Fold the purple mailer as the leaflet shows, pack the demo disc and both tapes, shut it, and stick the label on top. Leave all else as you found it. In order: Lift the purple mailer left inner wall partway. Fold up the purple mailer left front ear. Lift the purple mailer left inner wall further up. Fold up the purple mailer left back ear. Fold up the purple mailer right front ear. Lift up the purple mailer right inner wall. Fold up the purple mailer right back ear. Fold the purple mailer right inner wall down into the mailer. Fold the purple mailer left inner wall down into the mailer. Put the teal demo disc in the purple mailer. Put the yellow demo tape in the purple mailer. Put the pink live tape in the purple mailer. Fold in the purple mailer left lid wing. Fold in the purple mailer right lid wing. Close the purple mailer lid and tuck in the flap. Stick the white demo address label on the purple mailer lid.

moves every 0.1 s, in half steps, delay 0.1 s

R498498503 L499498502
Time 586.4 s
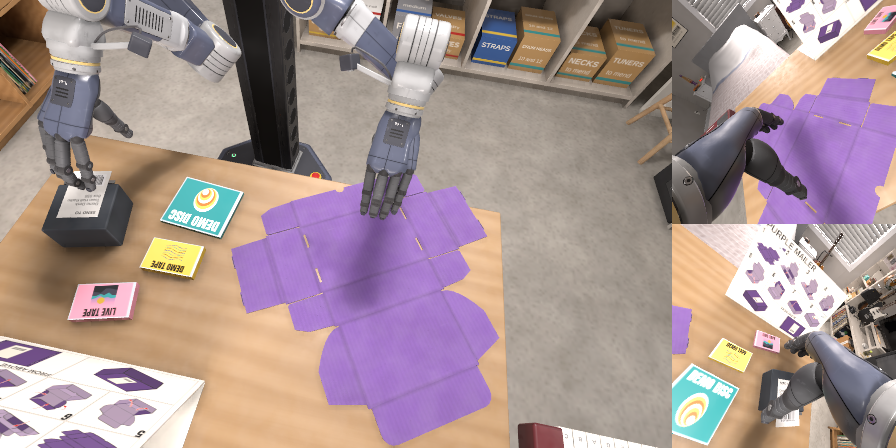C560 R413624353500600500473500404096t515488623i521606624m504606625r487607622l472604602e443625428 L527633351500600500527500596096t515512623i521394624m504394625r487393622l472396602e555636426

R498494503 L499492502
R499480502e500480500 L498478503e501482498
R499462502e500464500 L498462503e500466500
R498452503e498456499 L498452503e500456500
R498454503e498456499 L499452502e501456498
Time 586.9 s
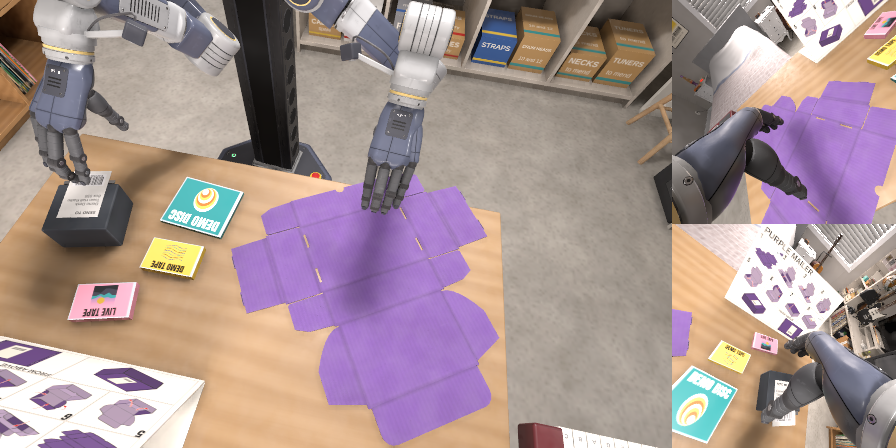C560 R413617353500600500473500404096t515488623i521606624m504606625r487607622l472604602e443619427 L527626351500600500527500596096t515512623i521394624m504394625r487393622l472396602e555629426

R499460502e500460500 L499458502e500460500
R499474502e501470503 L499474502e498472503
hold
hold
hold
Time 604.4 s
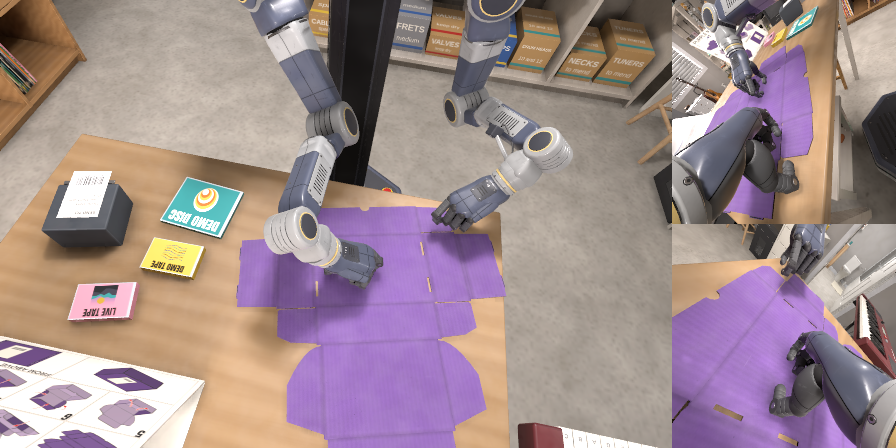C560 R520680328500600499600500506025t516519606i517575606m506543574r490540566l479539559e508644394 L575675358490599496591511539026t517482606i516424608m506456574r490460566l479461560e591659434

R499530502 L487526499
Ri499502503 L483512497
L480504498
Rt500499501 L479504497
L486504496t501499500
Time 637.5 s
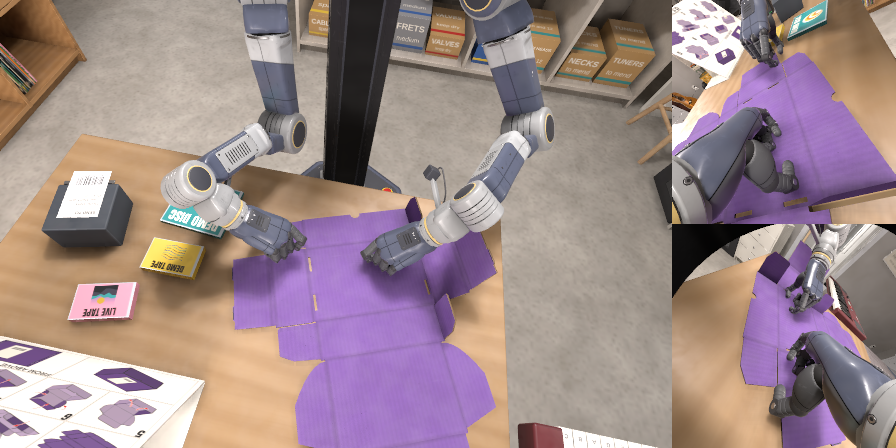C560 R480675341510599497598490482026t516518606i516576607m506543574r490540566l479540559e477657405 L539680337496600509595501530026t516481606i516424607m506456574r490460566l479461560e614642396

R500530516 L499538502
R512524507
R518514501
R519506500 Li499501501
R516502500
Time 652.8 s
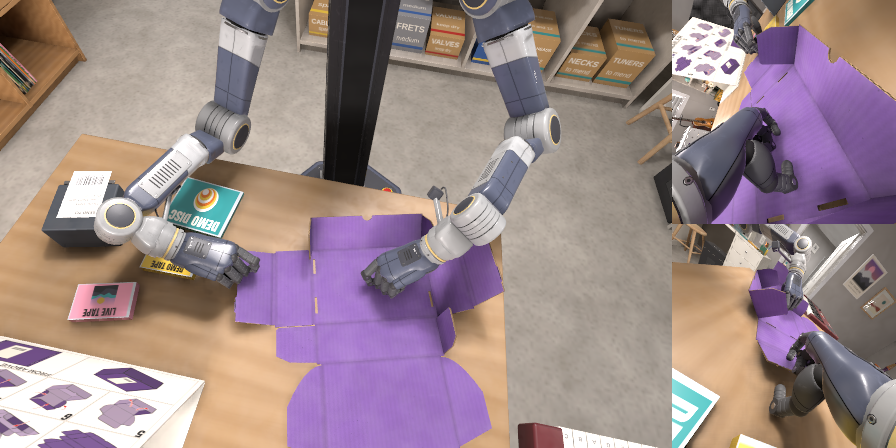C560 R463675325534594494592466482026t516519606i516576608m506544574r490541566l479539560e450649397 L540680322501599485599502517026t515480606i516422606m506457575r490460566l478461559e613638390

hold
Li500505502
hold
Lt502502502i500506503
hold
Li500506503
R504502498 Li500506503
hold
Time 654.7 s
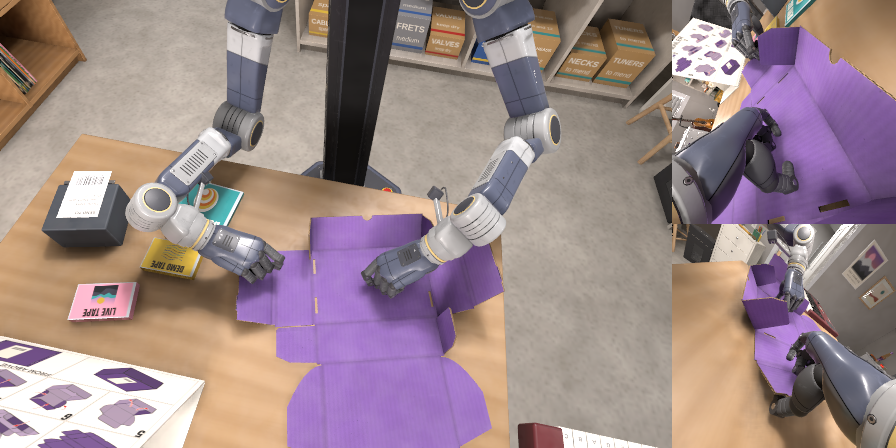C560 R476671326531595491591468475026t516518606i516576608m506544574r490541566l479539560e456653402 L539680322500599485599502517027t516482606i516424607m506457575r490460566l478461559e613638390

R526438480493500473500
R534446474493500473500
R542452469493500480500 Lt503500501
R549458464497500489500t500501500
R554466460
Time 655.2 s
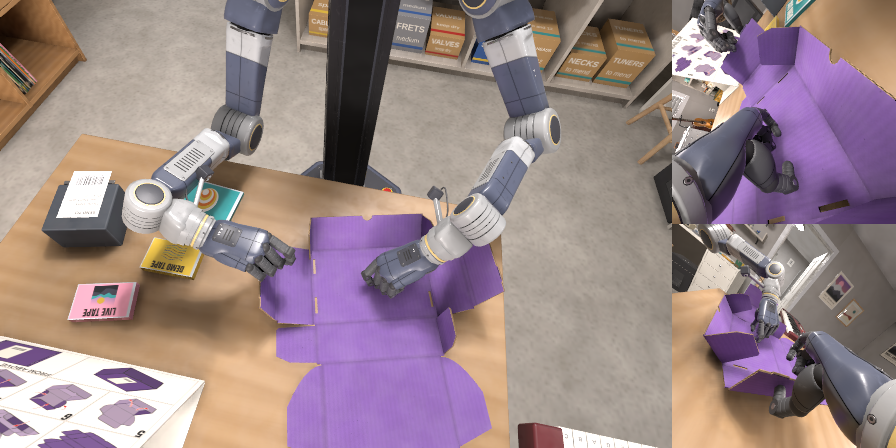C560 R486656319548586486583450477027t516518607i516576608m506544574r490541566l479539560e457651396 L540680322500599485599502516026t516482606i516425607m506457575r490460566l478461559e613638390

R559476456501500503500
R563486454503500511500e499480462
R566492456504500516500 Lt504500502
R566496460505500519500t500501500
R565500473506492522500t500501500
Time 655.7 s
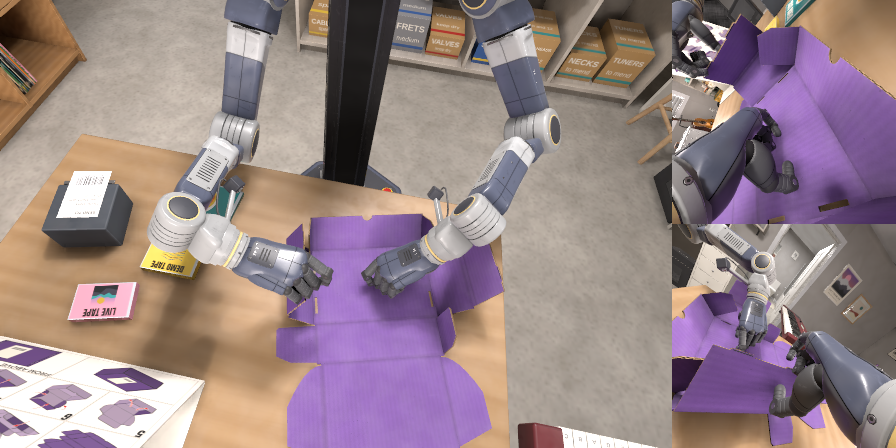C560 R502651308539591489588460476026t516518606i516576608m506544574r490541566l479539560e458645385 L540680322500599485599502516026t516482606i516425607m506457575r490460566l478461559e613638390

R560504489504484524500
R558510500503484525500
R560516505504486528500 Li500505503
R552518506504490524500
R537514501502496515500
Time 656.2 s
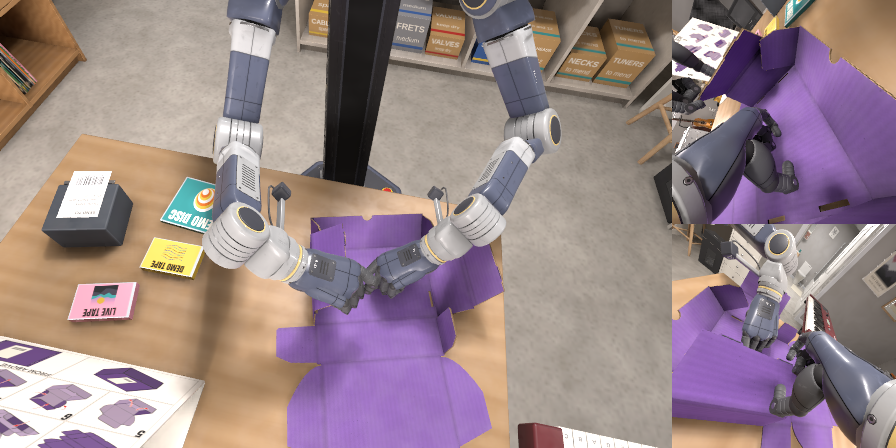C560 R516654308517599498598483487025t516519606i516576608m506544574r490541566l479539560e463638376 L540680322500599485599502516026t516482606i516425607m506457575r490460566l478461559e613638390

R502498489500498507500
R466482475499496502500
R441472458500496500500
R428470445500496500500t500499500
R426476433
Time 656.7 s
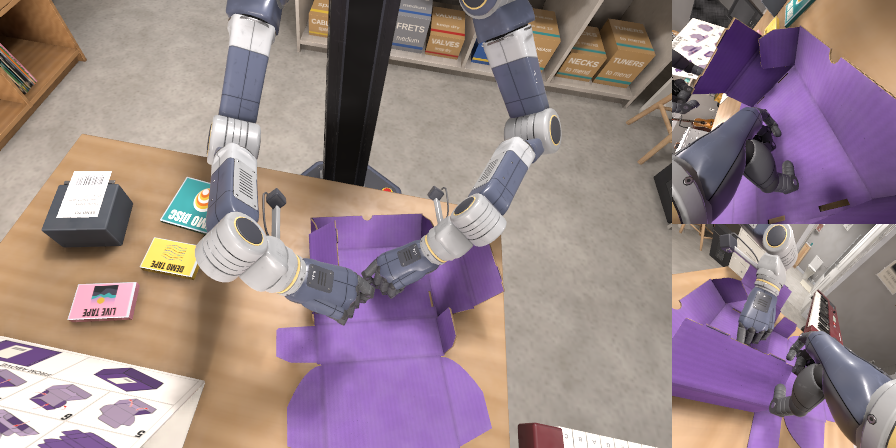C560 R507650299514599498599486490026t516519606i516576608m506544574r490541566l479539560e460630368 L540680322500599485599502516026t516482606i516425607m506457575r490460566l478461559e613638390

R431488428
R434510439
R433532456
R429556474
R433568488 Li500504503
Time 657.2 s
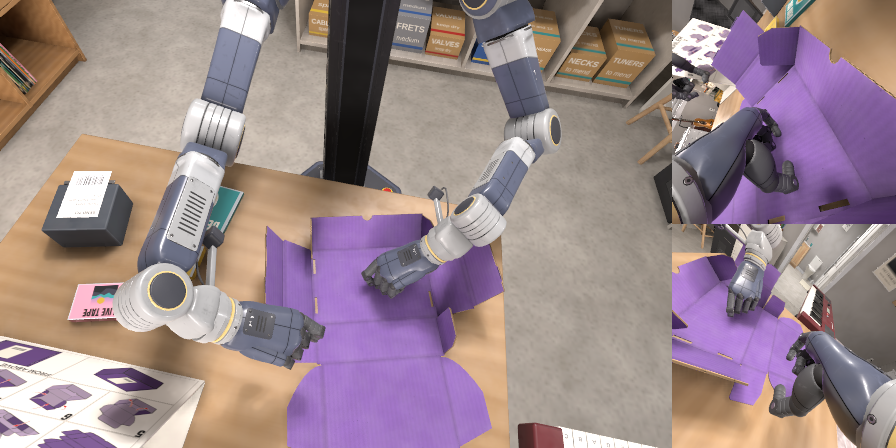C560 R487655286514599499599486491026t516518606i516576608m506544574r490541566l479539560e457614360 L540680322500599485599502516026t516482606i516425607m506457575r490460566l478461559e613638390

R458548496 Lt504499502
R488518497
hold
R503500499
R503506502
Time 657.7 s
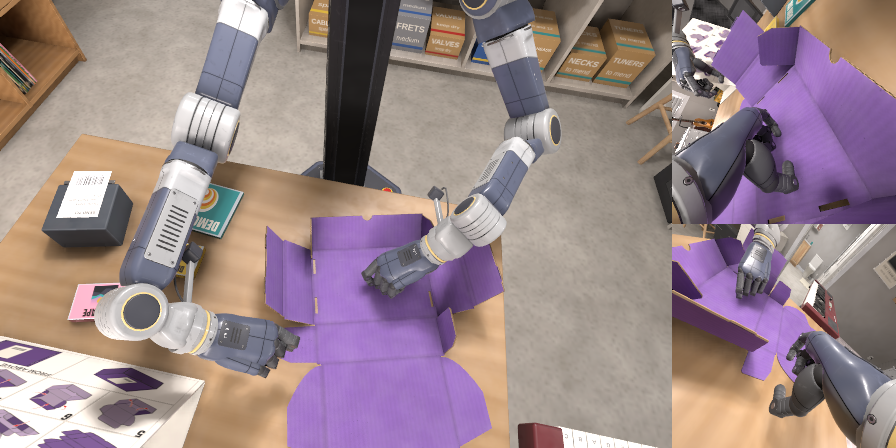C560 R482661285514599498599486491026t516518606i516576608m506544574r490541566l479539560e456612359 L540680322500599485599502516026t516482606i516425607m506457575r490460566l478461559e613638390

R510534511501500503500
R519566518501500505500 L510540503
R523576521501500505500
R520564514
R516548508 Li500503503
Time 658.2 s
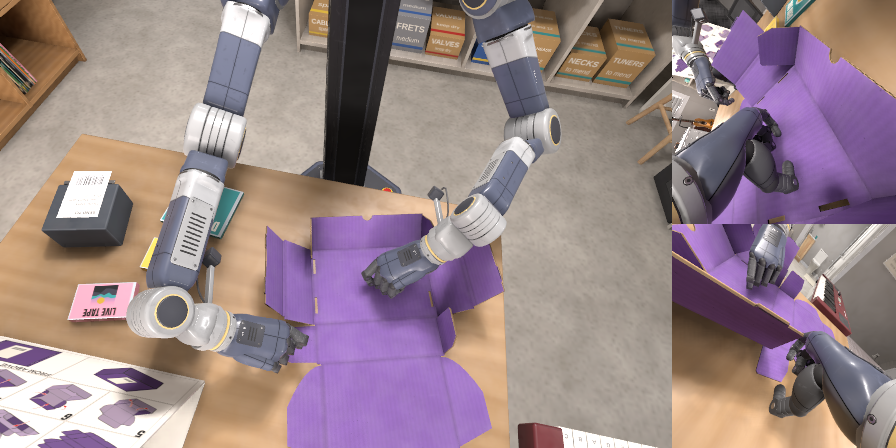C560 R485675289511599499599489490026t516518606i516576608m506544574r490541566l479539560e458621363 L540680322500599485599502516026t516482606i516425607m506457575r490460566l478461559e613638390

R515534502
R516520500
R519508500
R520504502
R518504501
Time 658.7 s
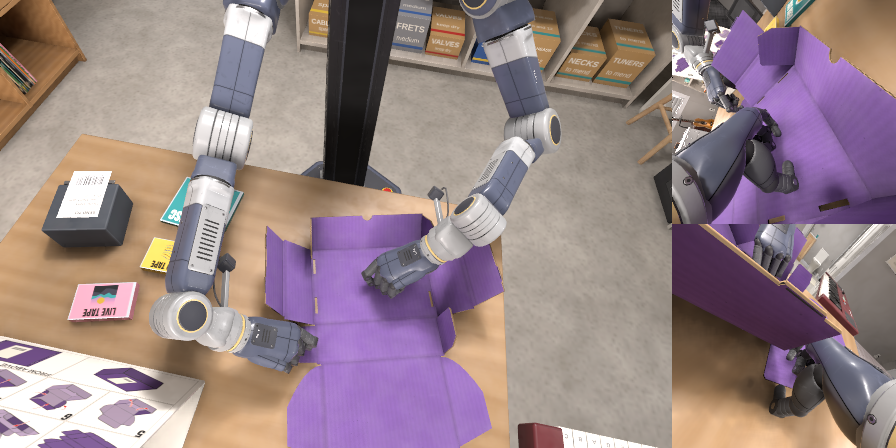C560 R490680289511599499599489490026t516518606i516576608m506544574r490541566l479539560e460622364 L540680322500599485599502516026t516482606i516425607m506457575r490460566l478461559e613638390

hold
R509504501t500501500
hold
Rt501502500
hold
Rt501503500
Rt501503499
Li500502503
Rt501504499
R509500501501500498500
R511496502501500494500t501504499
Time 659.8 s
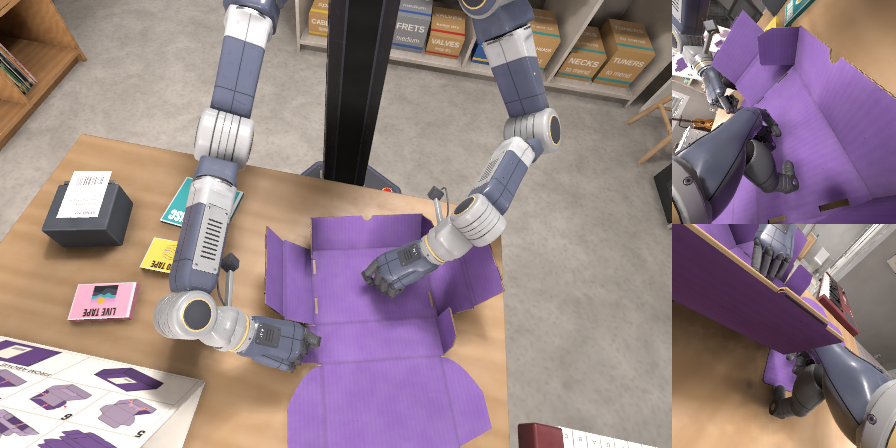C560 R490679290511599499599489491027t516517607i516576608m506544574r490541566l479539560e461623364 L540680322500599485599502516026t516482606i516425607m506457575r490460566l478461559e613638390

R513494501501500491500
R513490501499500490500
R513486501498500485500t502505498
R515482502499500478500
R515482502499500474500 Li500502504
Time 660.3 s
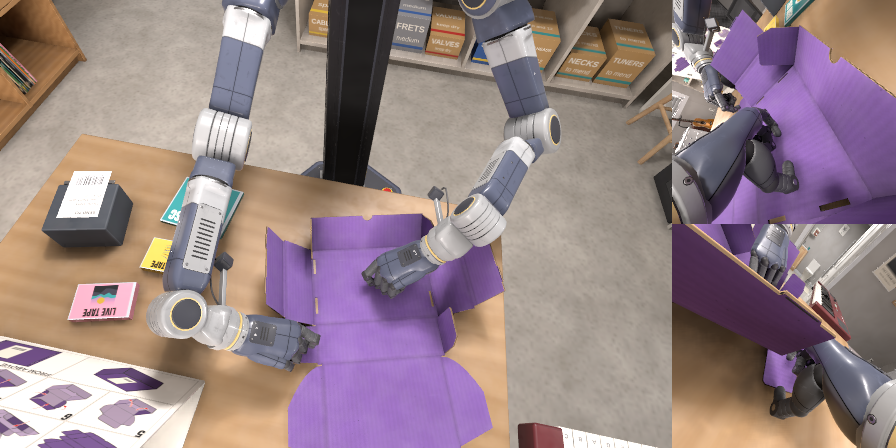C560 R491677290522597497597478491028t515517607i516576608m506544574r490541566l479539560e460623364 L540680322501599485599502516026t517482606i516425607m506457575r490460566l478461559e613638390

R514482504499500471500t503506497 L507540504
R512490503498500480500t504506497 Li500501504
R513498501501500491500t504506497
Lt504498502
Rt504504499
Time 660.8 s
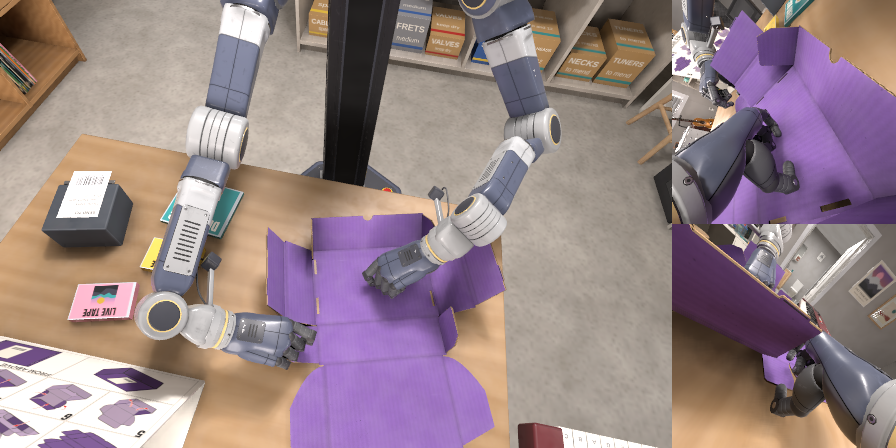C560 R491673289535594496593465491024t515520605i516576608m506544574r490541566l479539560e459621363 L540680322501599485599502516026t517482607i516426607m506457575r490460566l478461559e613638390

Rt504503499 Li499500504
R517504503502500497500t504502500 Lt503497502
R520490505499500486500
R525476505498500473500t504502500 Li499499504
R532472505499500471500
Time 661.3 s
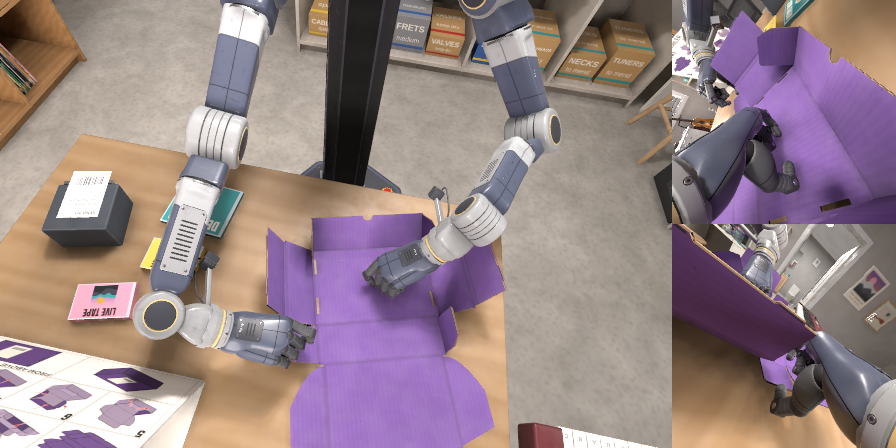C560 R492669290544590494589456492025t516519606i516576608m506544574r490541566l479539560e458621363 L540680322501599485599502516026t517482607i516425607m506457575r490460566l478461559e613638390

R539472505501500475500
R548478505501500482500t504502500
R554488504502500489500t504500501 Li499499504
R560498505503500499500e515530514 Li499499504
R564510506503500507500t502496502e519530516 Lt503497502
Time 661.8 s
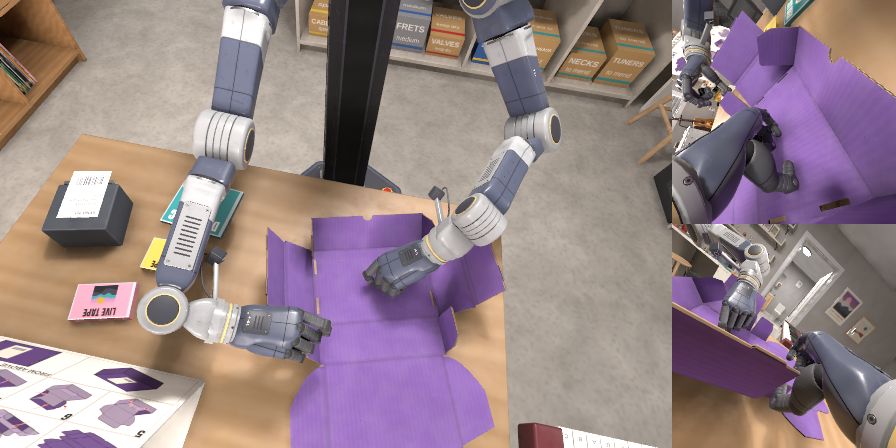C560 R503660290554584494583445492019t518526604i516576608m506544574r490541566l479539560e461625365 L540680322501599485599502517026t517482606i516425607m506457575r490460566l478461559e613638390

R566522507503500518500t501493503 Li499499504
R562520502502500527500t499495502
R556524503504500533500t498496501
R552530503503500534500
R546538502502500532500t498499500
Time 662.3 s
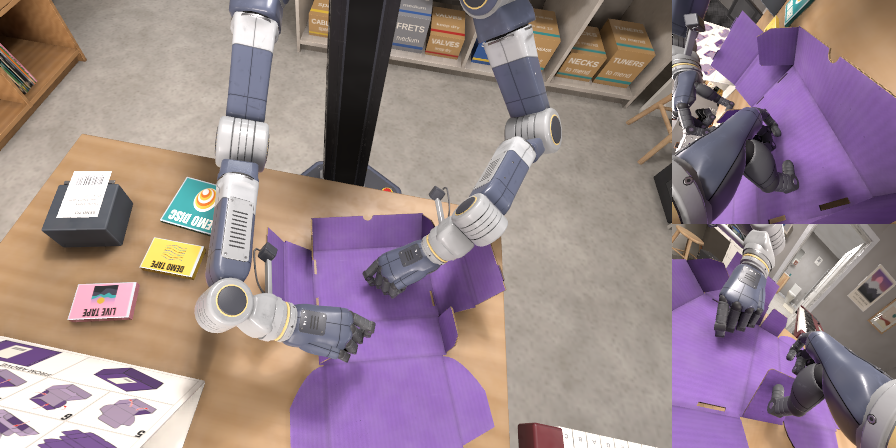C560 R518668292531595497595469491028t518517607i516576608m506544574r490541566l479539560e468629367 L540680322500599485599502516026t517481606i516424607m506457575r490460566l478461559e613638390

R539544500502500527500t498500500
R531544500503500523500
R521538501501500517500t499501500
R512532500501500510500 Lt503498502
R505524499t500501499
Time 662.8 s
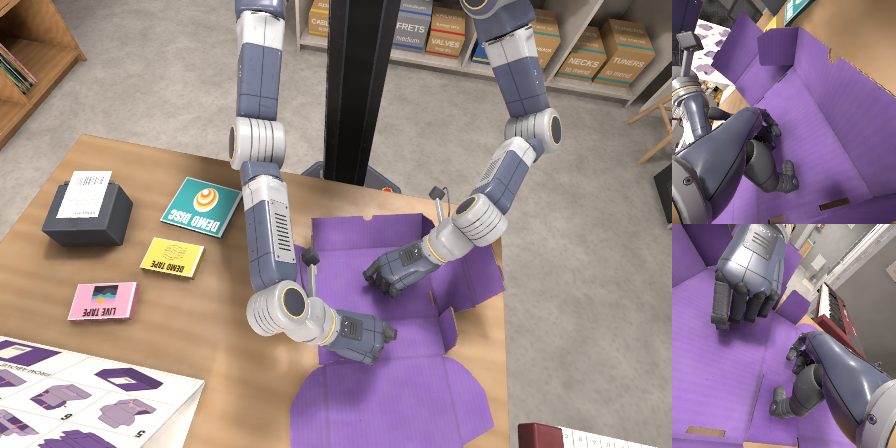C560 R524677292513599499599487491027t516518606i516576608m506544574r490541566l479539560e474626365 L540680322500599485599502516026t517481606i516424607m506457575r490460566l478461559e613638390

R503522502t500501500
R503522502500500500500t500503500i500496500
R500514500500502500500t500503500i500496499l500500499 Li499498504
R497504498500502500500t501511498i502489496m500500497r500500498l500500497 Lt502498502
R487484495495506501500t502518495i503484493r500500497l501500497
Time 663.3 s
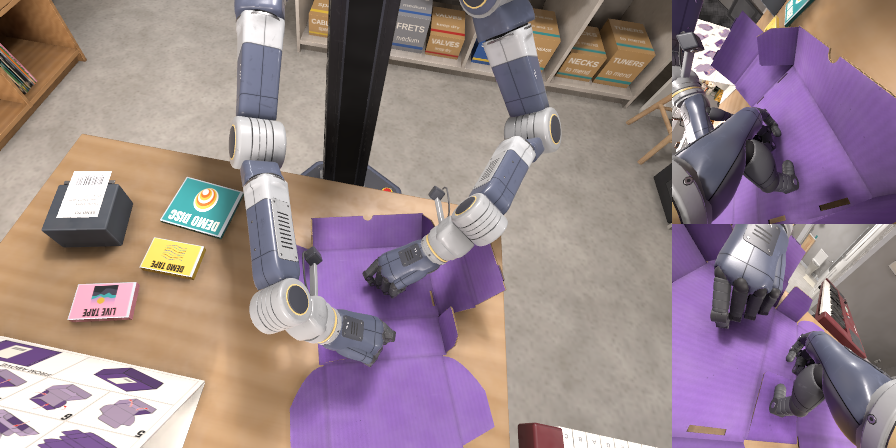C560 R524677292511599498599489490020t516522606i517570606m506544573r490541565l478539559e473627365 L540680322500599485599502517026t517481606i516424607m506457575r490460566l478461559e613638390

R476458490489508503500t502517495i503486494m500500497r500500497
R461450488486500503500t499493502i498508504m500500502r500500502l500500502
R453458486486488508500m500500502r500500502l500500502
R449470476484480511500t499488504m500500502r500500502
R447480464482478510500m500500502r500500501l500500501 Lt502499503
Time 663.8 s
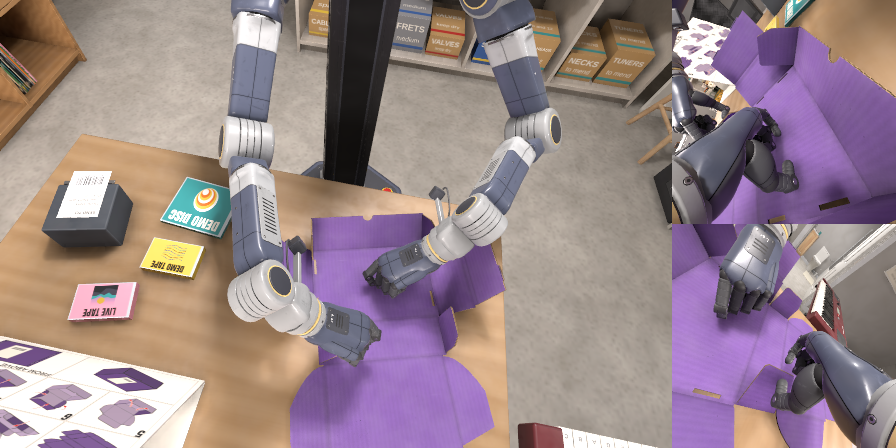C560 R513666287505599485600494496019t517523606i517571608m506544573r490541565l479539559e467627366 L540680322500599485599502517026t516481606i516424607m506457575r490460566l478461559e613638390

R448490455481480508500
R453498451481484508500m500500501
R468522464487488506500
R485544482 Li499499505
R496548500
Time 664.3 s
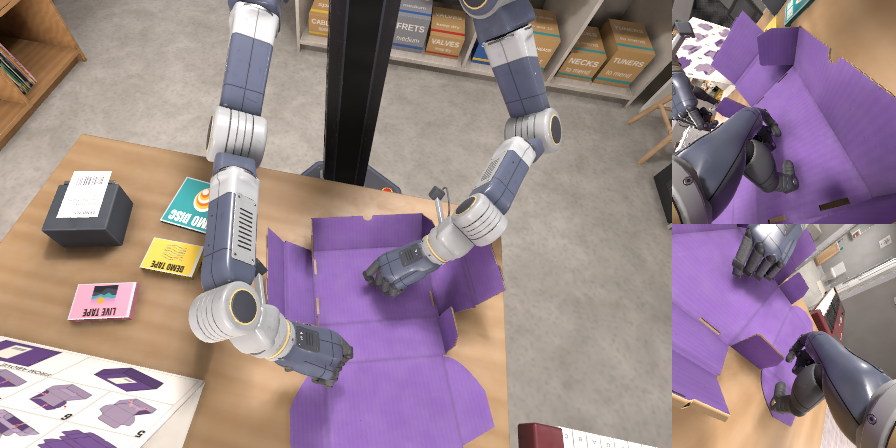C560 R503670278503596473600500509020t517522606i517572608m506544574r490541566l478539560e467618360 L540680322500599485599502517026t516481606i516424607m506457575r490460566l478461559e613638390

R498538511 Lt502500503
R497516521497500501500
R495490527493500500500
R497476533491500499500
R497474536491500499500e470546538
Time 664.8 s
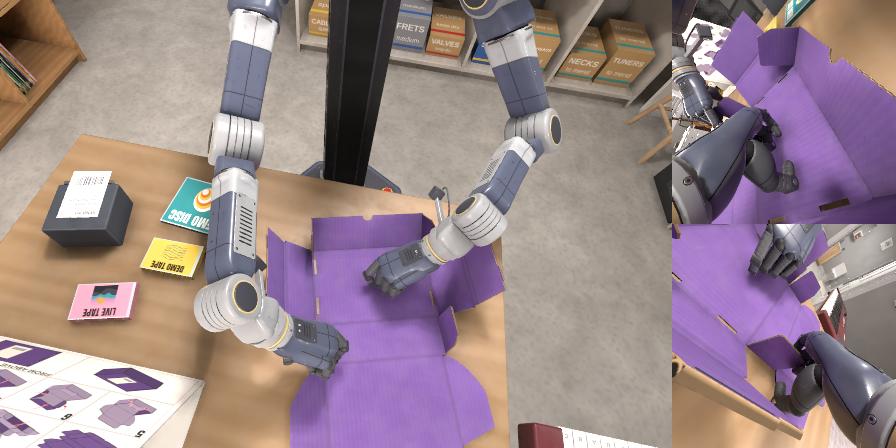C560 R502671283503595468600500509020t517522606i517572608m506544575r490541566l478539560e463629368 L540679322500599485599502517026t516482607i516425608m506457575r490460566l478461559e613638390

R498478538491500499500
R498482543491498499500
R497490547491498499500 Lt502499502i499498504
R496496549491500499500
R495504551491500499500 Li499497504
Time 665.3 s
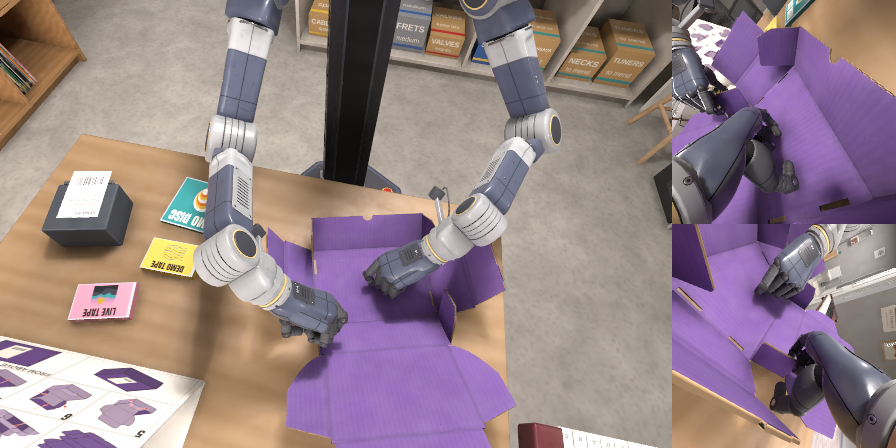C560 R501664293504591458600500509020t517522606i517572608m506543573r490541566l478539560e458640379 L540680322500599485599502517026t516482606i516425607m506457575r490460566l478461559e613638390

R495512551491498499500
R496520549491498499500
R496524546493498500500
R496528542493500500500m499500503
R498530534493500500500
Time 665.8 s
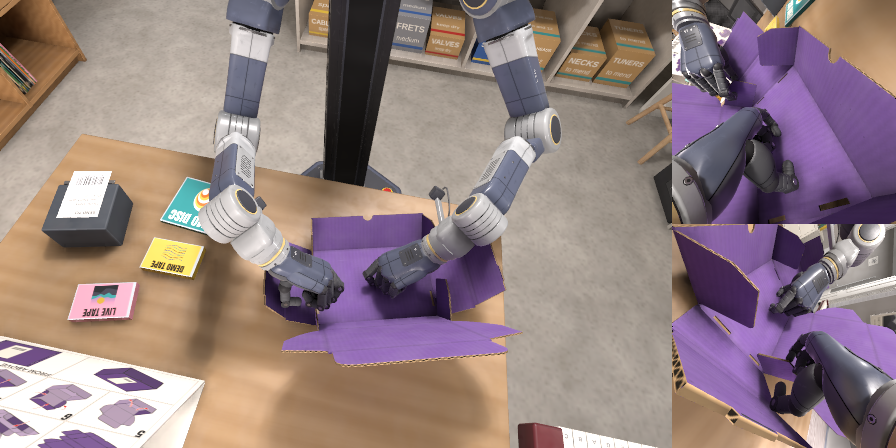C560 R500665306505586450600499509020t517522606i517572608m506543572r490541566l478539560e458650393 L540680322500599485599502517026t516481606i516424607m506457575r490460566l478461559e613638390

R498526522495500501500
R499520509m500501504 Lt502500503
hold
hold
hold
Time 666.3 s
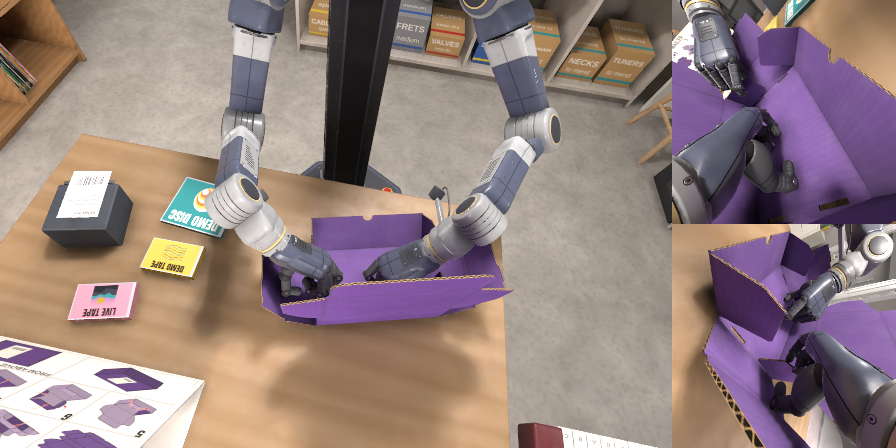C560 R499667310505585447600500509020t517522606i517572608m506543573r490541566l478539560e459653399 L540680322500599485599502517026t516481606i516424607m506457575r490460566l478461559e613638390

Rm500500504
L504522500508504495500
L508482495515510498500
L511440493521512501500t502502502
Rm500501504 L512408496518510501500t499501499i500501500e511446455
L520402510512506500500t498500498i501502497
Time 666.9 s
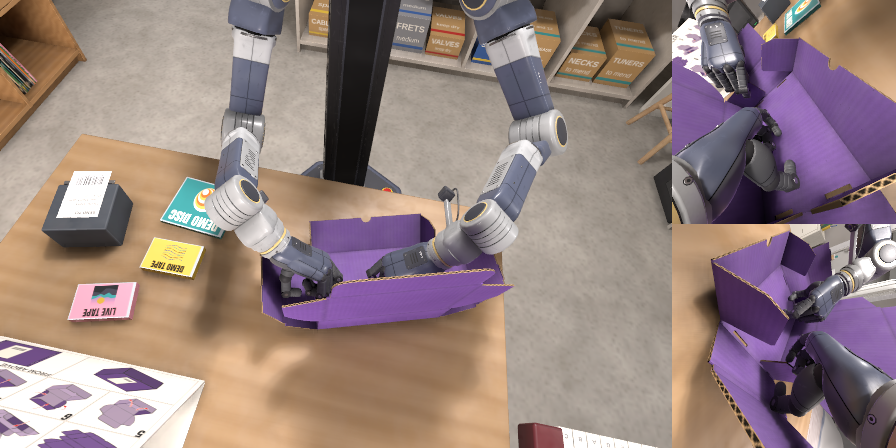C560 R500668309505585447600500509020t517522606i517572608m506543575r490541566l478539560e459653398 L542671321500600496599501510027t518481609i515422611m506457575r490460566l478461559e614631382

L530408525t498500498i501502497
L542428539
Rm500501501 L553452552i500501499
R500508500 L559472565e545508550
L561482574
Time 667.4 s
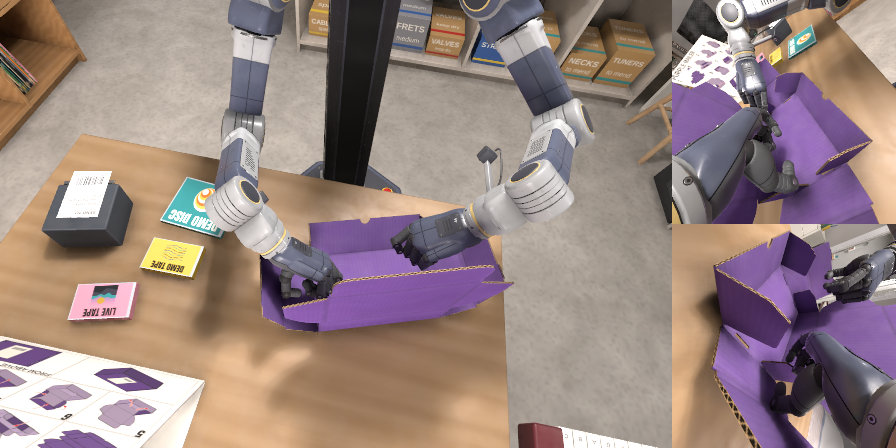C560 R500668309505585447600500509020t517522606i517572608m506544575r490541566l478539560e459653399 L553652331500600499600500509026t516482607i516425608m506457575r490460566l478461559e624628389

Rm500500501 L551490563
L524498533
Rm501500500
L498502499503502499500
hold
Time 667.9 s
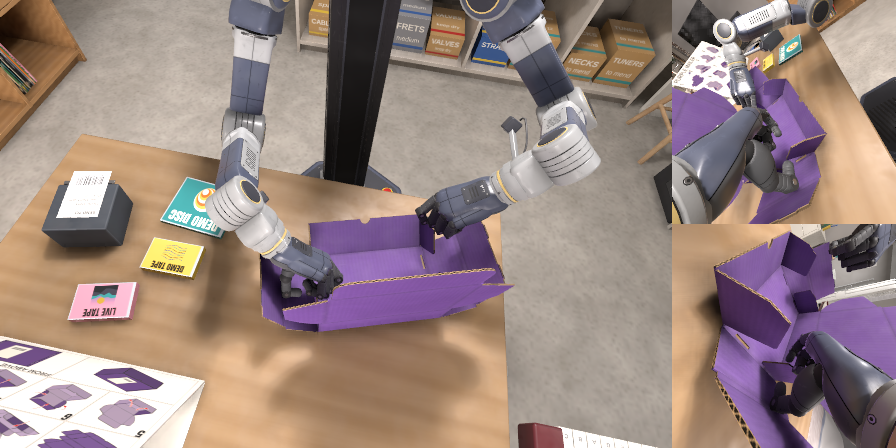C560 R500668309505585447600500509020t517522606i517572608m507544574r490541566l478539560e459653399 L561650341500600500600500509026t516482607i516425608m506457575r490460566l478461559e628630396

Rm500500501
hold
hold
Rm499499501 L500500504
hold
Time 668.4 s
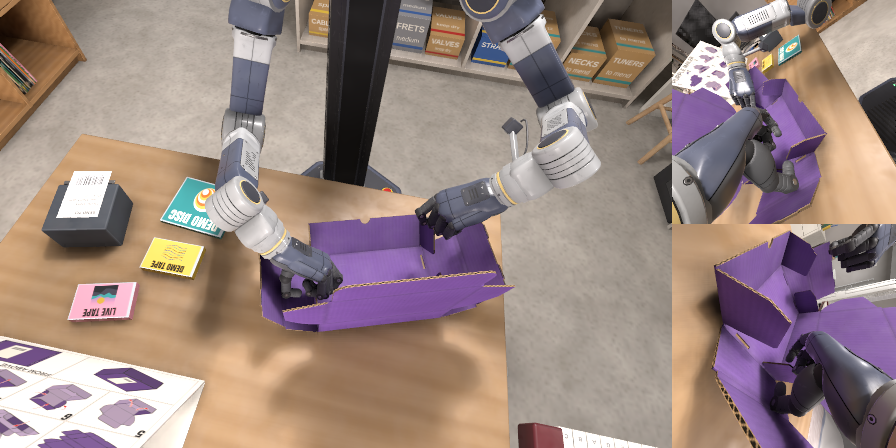C560 R499668309505585447600500509020t517522606i517572608m507544574r490541566l478539560e459653399 L561650341500600500600500508026t516482607i516425608m506457575r490460566l478461559e628630396

L500500504
hold
hold
hold
Rm500501502 Lt510494502i500492504m500500504r500500501
Lt535477502i501473508m499492528r500501513l500501504
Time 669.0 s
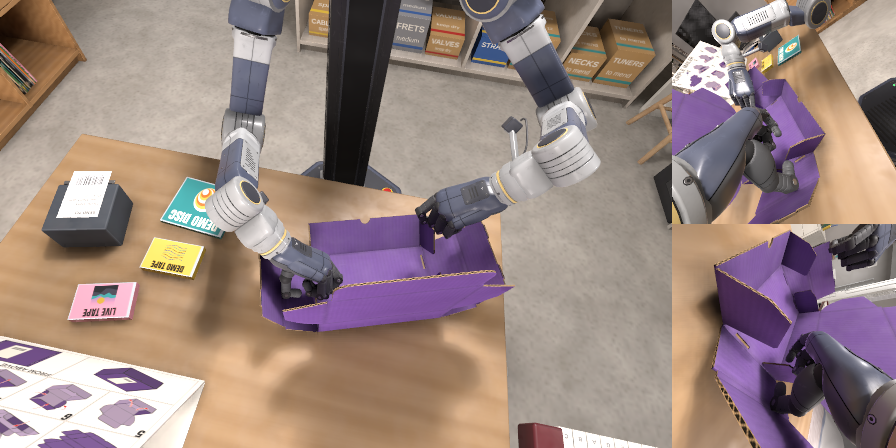C560 R499668309505585447600500509020t517522606i517572608m506543574r490541566l478539560e459653399 L562650341500600500600500508026t517481607i516425608m506457575r490460566l478461559e628630396

Lt549457492i502447498m497452550r496477546l498496526
Lt540442476i509446487m498407533r493426548l488462544
Lt511440467m499406501r492397513l485425527
Lt490455472i508484488m500442480r496425489l484427502
Lt488477485m501481486r500475488l489459486
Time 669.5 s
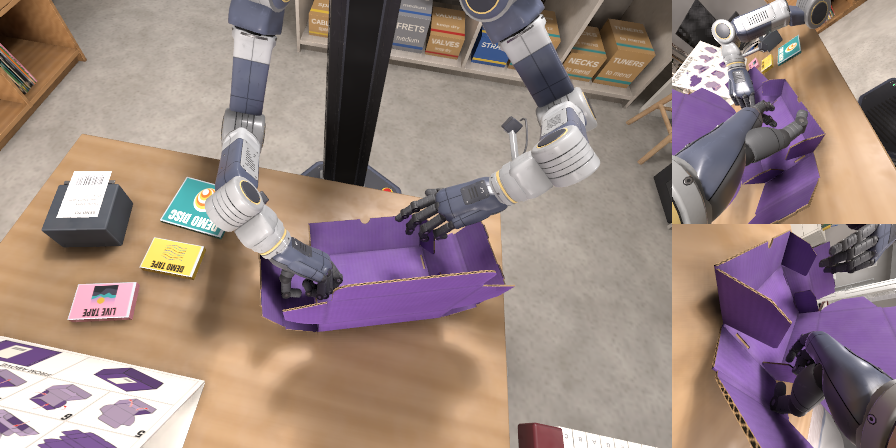C560 R499668309505585447600500509020t517522606i517572608m506543574r490541566l478539560e459653399 L561650341500600500600500508036t570412584i524361601m504361615r482374613l467406604e628630396

Lt494493495i501504503m500499498r501496496
Rm499501501 Li498527514m500517509r501506504l500501499
Lt503503503i497546511m500541512r502526509l502515507
Lt504505504i497551500m500551503r503547506l505533507
Rm500500502 Lt504505505i499531495m500541495r503545498l505538499
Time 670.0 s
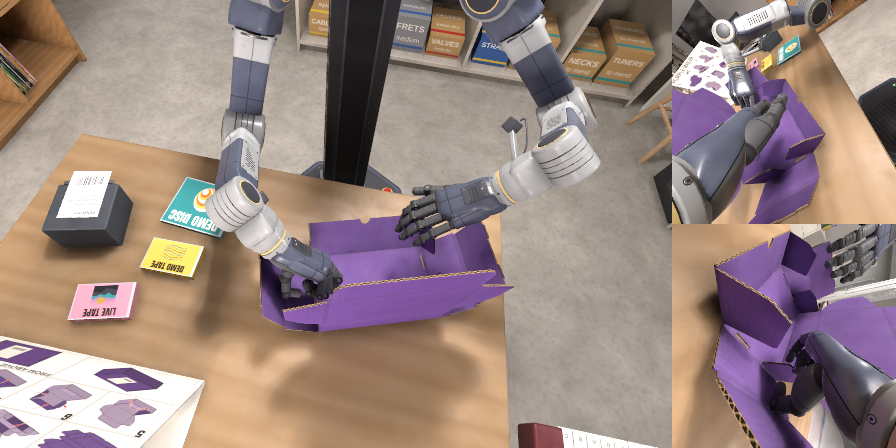C560 R499668309505585447600500509020t517522606i517572608m505544574r490541566l478539560e459653399 L561650341500600500600500508000t561400576i524396612m504384620r484382613l463393596e628630396

Lt503503502i500513496r502530491l504531493
Lt501502502i500505498m500508496
Li500503498m500503498
Li499511494m500512494r500510495l501509495
Rm501500502 L502504513500498500500i500506495m500507494r500506495l501505496
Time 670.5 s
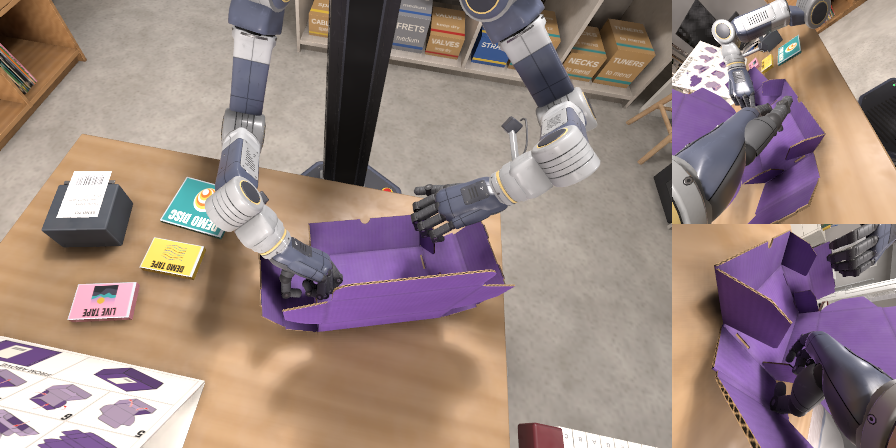C560 R499668309505585447600500509020t517522606i517572608m506544574r490541566l478539560e459653399 L561650341500600500600500508000t564405580i523420605m504416611r487422606l468431591e628630396

L503508525t499499499i500505496m500507495r500506496l501504496
L504510533500498500500t497498499i500504497m500505497r500505497l500503498
L506512534500496500500t496498499i500505497m500506497r500505497l500503498
L507512532t495498499i500505497m500506496r501505497l500503498
L505512531500498500500t502501500i500503500m500503499r501503499l501503499
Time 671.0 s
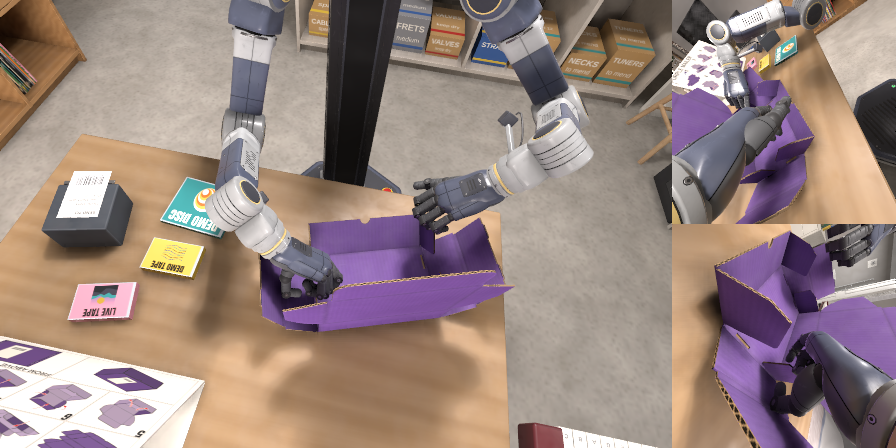C560 R500668309505585447600500509020t517522606i517572608m507543574r490541566l478539560e459653399 L563653348500600500599500511000t561403579i523430598m504428604r487433599l469439586e628635405

L503514530500498500500t504502501
Rm499500501 L503516525500498500500e500512531
L503522514500498500500
L504528498
L504522481
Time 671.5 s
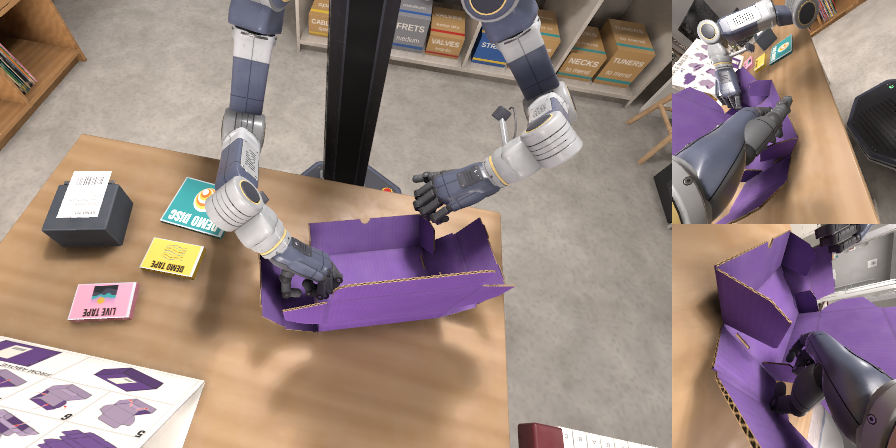C560 R499668309505585447600500509020t517522606i517572608m506543574r490541566l478539560e459653399 L564658354500600500599501513000t564404580i523433598m504430603r488435598l470442585e628639412

L503510472
L504502465
L505500461
L505504461
L504508463
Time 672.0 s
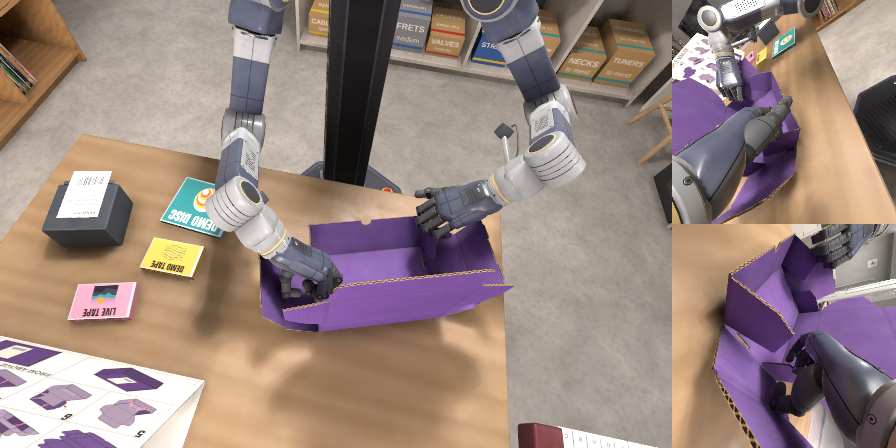C560 R499668309505585447600500509020t517522606i517572608m506543574r490541566l478539560e459653399 L565660345499600500599501512000t564404580i523433598m505431603r488435598l470442585e627637405

L504510465m501499501
Rm501501501 L504512465
L505514468
L504514470
L503514472e499488478
